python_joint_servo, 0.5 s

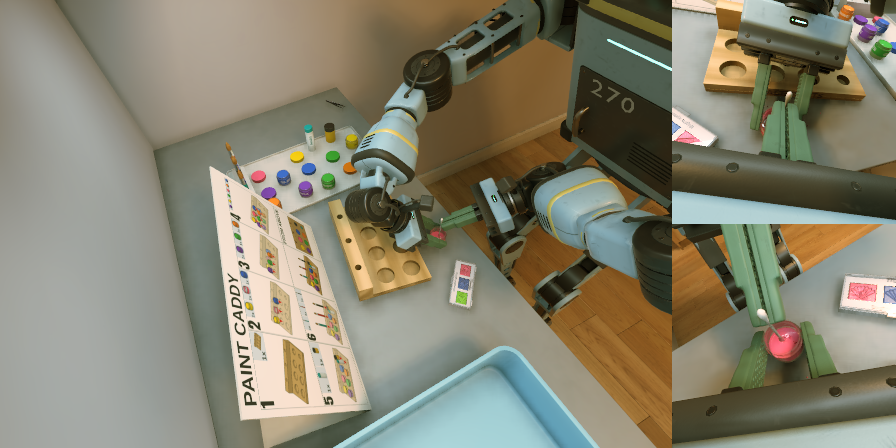R joints 97 10 -94 49 -57 98 -121, 468 -55 20, -71 27 -65, 36 93 -1, 35. L joints 109 4 -126 117 3 -87 -61, 453 -53 58, 84 -31 -44, -35 -94 0, 1. Torso joints 411. Base. Camera 818 270 683, -19 -56 -80, -90 43 -8
right.servo_j([1.697, 0.171, -1.640, 0.848, -0.995, 1.718, -2.119])
right.gripper.move(0.035)
left.servo_j([1.905, 0.079, -2.195, 2.040, 0.048, -1.511, -1.058])
left.gripper.move(0.001)
torso.move(0.411)
base.move(0.000, 0.000, 0.000)

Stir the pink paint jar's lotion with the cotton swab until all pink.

right.servo_j([1.697, 0.171, -1.640, 0.847, -0.995, 1.718, -2.119])
right.gripper.move(0.031)
left.servo_j([1.912, 0.084, -2.187, 2.005, 0.055, -1.467, -1.067])
left.gripper.move(0.000)
